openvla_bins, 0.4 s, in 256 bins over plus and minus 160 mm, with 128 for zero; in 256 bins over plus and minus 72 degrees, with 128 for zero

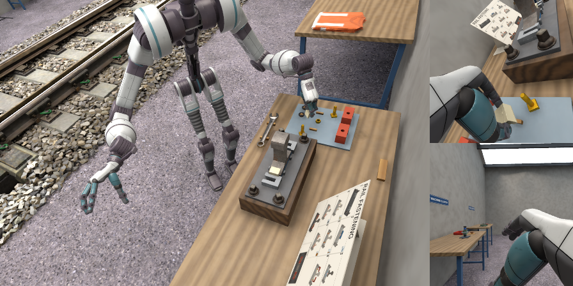R -411 235 1050, 25 96 -14, -70 8 -71, 119, tips 21 -14 152, 30 130 154, 6 130 155. L 495 -165 1423, 28 70 65, -14 -64 75, 19, tips 21 -30 153, 23 -85 155, 9 -56 79. Base. Camera 1112, -17 -68 -71

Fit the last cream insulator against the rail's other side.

128 128 128 128 128 128 255 128 128 128 128 128 128 128 128 128 91 144 85 132 169 159 8 128 128 128 128 128 128 128 128 128 128 128 128
